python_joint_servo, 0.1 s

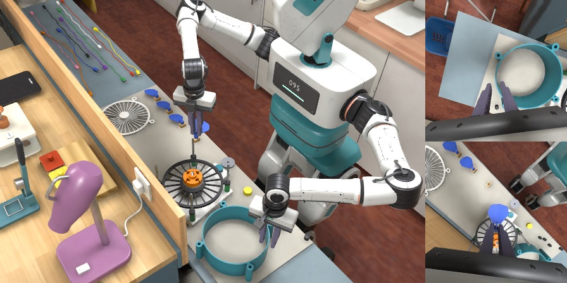R joints 122 34 -110 101 -63 84 24, 436 -143 225, -1 1 -100, -59 80 2, 12. L joints 107 53 -111 101 -81 81 -107, 466 279 119, 0 0 -100, 47 -88 0, 26. Torso joints 343. Base. Camera 1010 739 1272, -41 -56 -72, -81 58 1
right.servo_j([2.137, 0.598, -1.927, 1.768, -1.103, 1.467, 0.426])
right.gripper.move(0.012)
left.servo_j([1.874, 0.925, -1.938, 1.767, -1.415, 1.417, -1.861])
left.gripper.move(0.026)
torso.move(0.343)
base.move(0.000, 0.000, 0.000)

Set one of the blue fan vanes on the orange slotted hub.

right.servo_j([2.100, 0.439, -1.940, 1.622, -1.090, 1.426, 0.634])
right.gripper.move(0.000)
left.servo_j([1.875, 0.926, -1.937, 1.766, -1.413, 1.418, -1.862])
